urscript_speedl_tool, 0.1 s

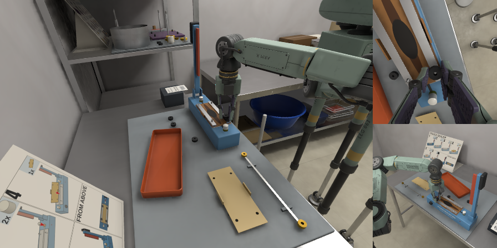R 130 372 624, 0 100 0, 100 0 -9, 22. Base. Camera 1281, -3 55 84, 100 6 0

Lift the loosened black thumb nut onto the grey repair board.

speedl(in_tool([0.003, 0.002, 0.000, 0.00, -0.01, -2.03]), a=5)
rq_move(255)
set_base([0.000, 0.000, 0.00])
